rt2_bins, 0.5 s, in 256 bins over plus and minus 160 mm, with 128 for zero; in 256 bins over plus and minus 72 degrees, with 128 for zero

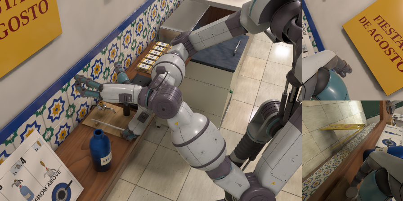R 624 -60 39, 40 -45 -80, 51 83 -22, 12, tips 22 36 153, 23 84 154, 9 54 86. L 721 14 414, 43 -90 -1, -90 -43 2, 119, tips 21 13 152, 30 -130 154, 6 -130 154. Base. Camera 700 829 1021, -14 -73 -67, -99 16 3

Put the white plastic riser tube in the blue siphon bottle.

0 128 128 152 128 128 128 255 128 128 128 128 128 128 128 128 124 128 128 128 128 128 128 0 128 128 128 128 128 128 128 128 128 128 128 128
